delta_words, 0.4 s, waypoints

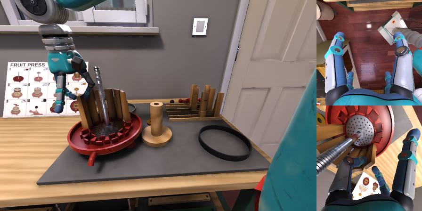R -239 122 346, 1 99 13, -100 2 -5, 22, tips 0 -17 123, 93 0 111, 0 18 123, -91 0 113. L -441 -105 -68, 0 100 0, 70 0 72, 126, tips 0 73 123, 73 0 123, 0 -73 123, -73 0 123. Base. Head -46 24. Camera 298, 0 41 91, 100 0 0

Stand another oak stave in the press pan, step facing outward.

R left 9 up 66 away 1 tipaway 0 open 1t500499500i501500498m500500500r495500495 L right 0 B500500500
